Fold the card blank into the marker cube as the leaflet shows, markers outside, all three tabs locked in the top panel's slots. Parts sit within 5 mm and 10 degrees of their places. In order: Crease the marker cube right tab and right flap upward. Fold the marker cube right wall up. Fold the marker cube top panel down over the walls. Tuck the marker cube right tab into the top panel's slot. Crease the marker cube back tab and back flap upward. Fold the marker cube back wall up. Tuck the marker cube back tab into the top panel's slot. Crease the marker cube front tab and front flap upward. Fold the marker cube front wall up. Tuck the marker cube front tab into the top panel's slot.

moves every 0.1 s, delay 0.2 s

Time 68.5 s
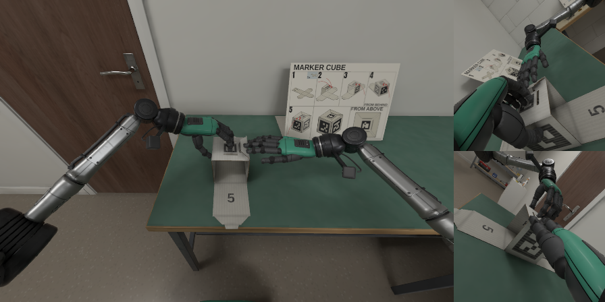C544 R534603336456590509412455519031t555604575i526644596m504655599r482645597l460623585e607581254 L494589341538592506409538486050t515486624i521421625m504421625r487420622l473418609e407579273 E500534

R500507499i500499502m500496505
R500507499
R500506500
Ri501497504m501494507 Lt500498501
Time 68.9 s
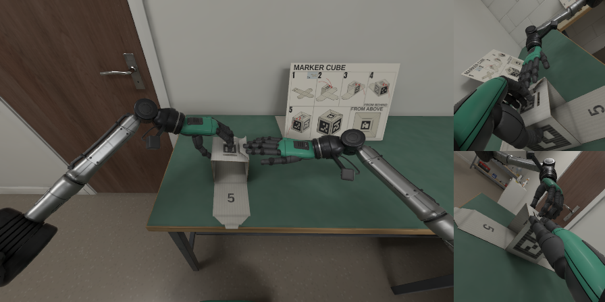C544 R534605336456589509413455518033t555604575i526646594m504657598r482645597l460623585e607582253 L494589341538592506409538486051t515487624i521421625m504421625r487420622l473418609e408579273 E500534

Ri501496505m501493508 Lt500497501
hold
Rm500492509
Ri501495506m500491510
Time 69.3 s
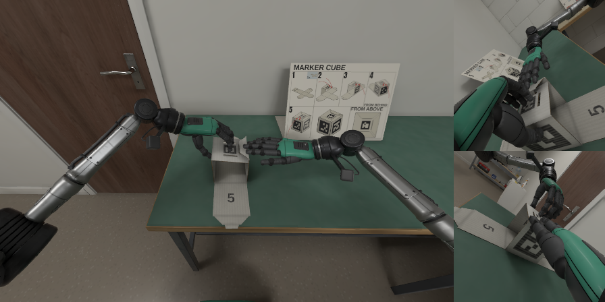C544 R534605336455589509413454518033t555604575i527646593m505656598r482645597l460623585e606582253 L494589341538592506409538486050t515486625i521421625m504421625r487420622l473418609e408579273 E500534

Lt501498499
Ri501494506m500490510
Ri500494507m500490510
Ri500493508m500491510
